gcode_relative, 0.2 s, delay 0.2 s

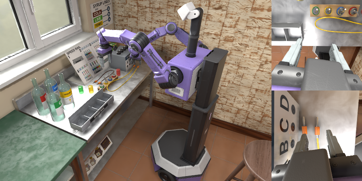R 593 -135 847, 19 -46 -87, -93 -38 0, 47. L 560 280 1032, 0 0 -100, 0 -100 0, 69. Base. Camera -415 1193 1737, 50 -64 -59, -79 -61 -1

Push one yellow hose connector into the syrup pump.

T1 G91 G1 X1.1 Y-2.7 Z-5.0 A0.2 B0.4 C0.4 S39.7
